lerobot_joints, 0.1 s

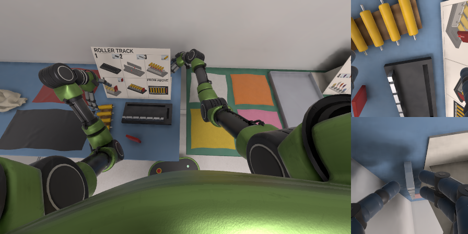R joints -1 36 58 36 -47 -162, 770 -62 853, 11 74 -67, -98 19 5, 24, tips 0 -21 146, 12 20 147, -12 20 147. L joints 18 17 123 28 -106 152, 524 312 967, 0 0 -100, 90 -45 0, 126, tips 0 76 146, 12 -74 147, -12 -74 147. Torso joints 562. Base. Head -9 66. Camera 94 -8 1544, 40 -6 -91, -15 -99 0
{"right_j1.pos": -0.7, "right_j2.pos": 35.7, "right_j3.pos": 58.2, "right_j4.pos": 36.1, "right_j5.pos": -47.0, "right_j6.pos": -162.0, "right_grip.pos": 19, "right_thumb_x.pos": 0.0, "right_thumb_y.pos": -20.8, "right_thumb_z.pos": 145.5, "right_index_x.pos": 11.5, "right_index_y.pos": 20.0, "right_index_z.pos": 146.9, "right_middle_x.pos": -11.5, "right_middle_y.pos": 20.0, "right_middle_z.pos": 146.9, "left_j1.pos": 18.1, "left_j2.pos": 16.9, "left_j3.pos": 122.5, "left_j4.pos": 28.2, "left_j5.pos": -106.3, "left_j6.pos": 151.6, "left_grip.pos": 100, "left_thumb_x.pos": 0.0, "left_thumb_y.pos": 75.5, "left_thumb_z.pos": 145.7, "left_index_x.pos": 11.5, "left_index_y.pos": -74.2, "left_index_z.pos": 146.8, "left_middle_x.pos": -11.5, "left_middle_y.pos": -74.0, "left_middle_z.pos": 147.0, "t1.pos": 561.5, "forward.pos": 0.0, "left.pos": 0.0, "turn_left.pos": 0.0, "pan.pos": -8.6, "tilt.pos": 65.8}

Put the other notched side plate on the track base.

{"right_j1.pos": -2.5, "right_j2.pos": 36.9, "right_j3.pos": 54.5, "right_j4.pos": 35.9, "right_j5.pos": -43.7, "right_j6.pos": -161.9, "right_grip.pos": 19, "right_thumb_x.pos": 0.0, "right_thumb_y.pos": -20.9, "right_thumb_z.pos": 145.6, "right_index_x.pos": 11.5, "right_index_y.pos": 20.1, "right_index_z.pos": 147.1, "right_middle_x.pos": -11.5, "right_middle_y.pos": 20.1, "right_middle_z.pos": 147.1, "left_j1.pos": 18.1, "left_j2.pos": 16.9, "left_j3.pos": 122.6, "left_j4.pos": 28.2, "left_j5.pos": -106.3, "left_j6.pos": 151.6, "left_grip.pos": 100, "left_thumb_x.pos": 0.0, "left_thumb_y.pos": 75.5, "left_thumb_z.pos": 145.7, "left_index_x.pos": 11.5, "left_index_y.pos": -74.1, "left_index_z.pos": 146.8, "left_middle_x.pos": -11.5, "left_middle_y.pos": -73.9, "left_middle_z.pos": 147.0, "t1.pos": 561.6, "forward.pos": 0.0, "left.pos": 0.0, "turn_left.pos": 0.0, "pan.pos": -8.5, "tilt.pos": 65.8}
